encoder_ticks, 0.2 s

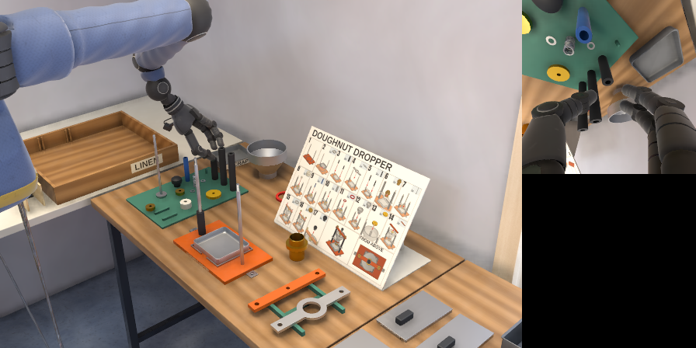R joints 86 -10 -121 71 -78 -24 147, 842 135 120, 45 -34 -82, 81 54 22, 40, tips 0 -32 177, 15 31 178, -15 30 178. Torso joints 887. Base. Camera -269 -1366 1036, 58 66 -48, 74 -67 -3
3031,1932,669,2860,1155,1779,3722,40,0,-32,177,15,31,178,-15,30,178,887,0,0,2048

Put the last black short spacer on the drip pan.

3019,1930,663,2847,1164,1773,3715,29,0,-27,176,15,27,178,-15,27,177,887,0,0,2048
